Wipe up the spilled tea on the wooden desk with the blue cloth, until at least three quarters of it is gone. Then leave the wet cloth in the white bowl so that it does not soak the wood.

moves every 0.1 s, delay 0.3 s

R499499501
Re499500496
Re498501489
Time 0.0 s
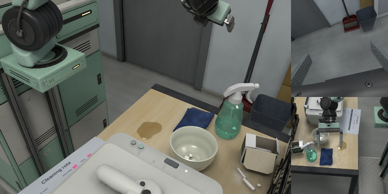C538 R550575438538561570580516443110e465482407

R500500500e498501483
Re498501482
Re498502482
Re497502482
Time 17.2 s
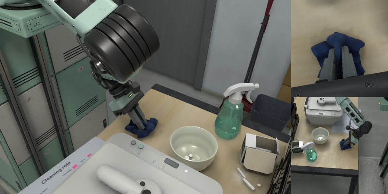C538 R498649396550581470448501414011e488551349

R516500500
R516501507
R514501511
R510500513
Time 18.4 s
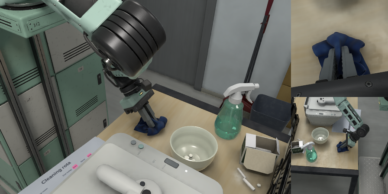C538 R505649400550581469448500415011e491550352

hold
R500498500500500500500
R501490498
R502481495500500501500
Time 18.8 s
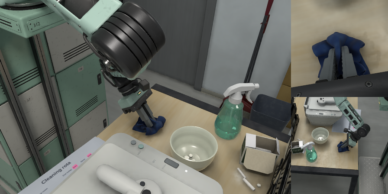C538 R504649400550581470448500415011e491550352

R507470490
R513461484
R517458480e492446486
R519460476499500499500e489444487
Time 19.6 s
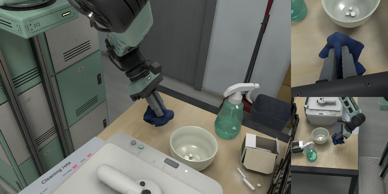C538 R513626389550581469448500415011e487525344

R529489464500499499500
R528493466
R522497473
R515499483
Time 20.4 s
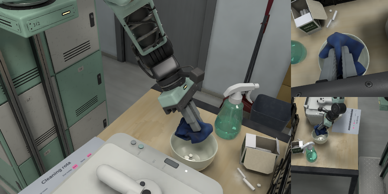C538 R534617364551580469449500414011e474502339

hold
hold
hold
hold
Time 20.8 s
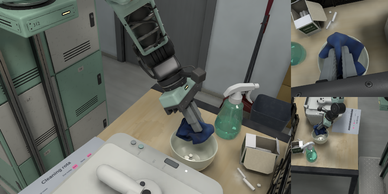C538 R534616363551580469449499414011e474502339

hold
hold
R500509501
R501519501501500500500e506517499
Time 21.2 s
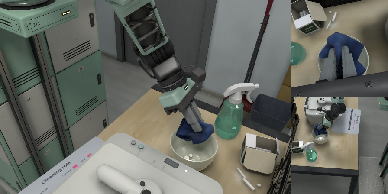C538 R534616364551580469449499414011e474502339

R501527501501500501500
R500532501
R500534501
R499533501501500501500
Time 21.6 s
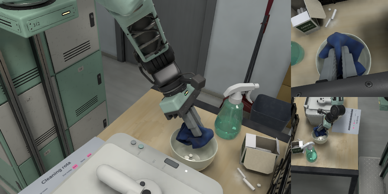C538 R534622364551581470449500414011e476505339

R499526501
R499519501
R499510501
hold
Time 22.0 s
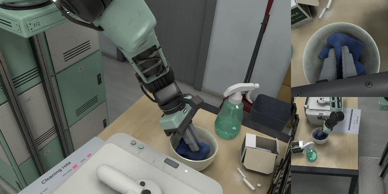C538 R534636364549582470449500414011e478519338

hold
hold
hold
hold
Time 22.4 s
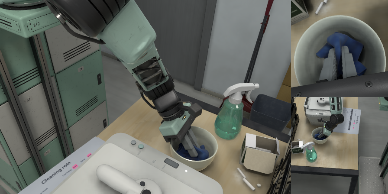C538 R534640364549582470449500414011e479524338

R500499501500500500540
R500499501500500500540
R500499501500500500540
R499499501500500500534
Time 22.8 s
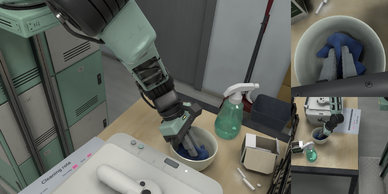C538 R534640364549582471449500414011e479524338

hold
hold
R499495501
R498485502
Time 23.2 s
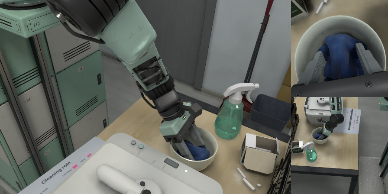C538 R534640364549582471449500414060e479524338

R496473503499500499500
R493462505
R489456507499500498500e492461501
R483455510
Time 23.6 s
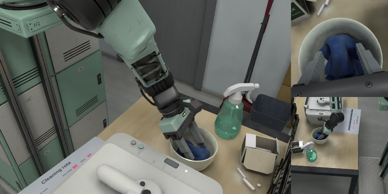C538 R534636364549582471449500414060e478521338

R479457513499500498500
R477461515
R478468513499501499500
R483477510
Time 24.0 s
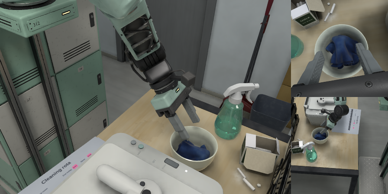C538 R528618367551580470449500414060e475506338

R490485507
hold
R499498502
hold
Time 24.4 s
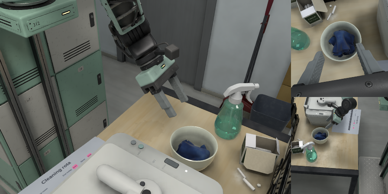C538 R520606372552579468448500415060e470495339

hold
hold
hold
hold
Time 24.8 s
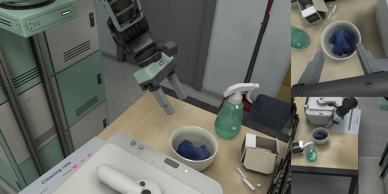C538 R519605372552579468448500415060e470493339

hold
hold
hold
hold
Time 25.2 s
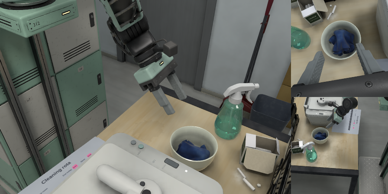C538 R519605372552579468448500415060e470493339

hold
hold
hold
hold
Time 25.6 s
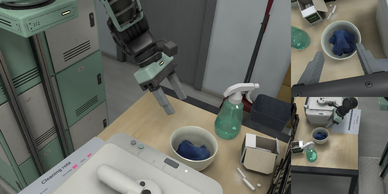C538 R519605372552579468448500415060e470494339

hold
hold
hold
hold
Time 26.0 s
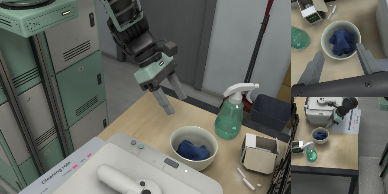C538 R519605372552579468448500415060e470493339

done
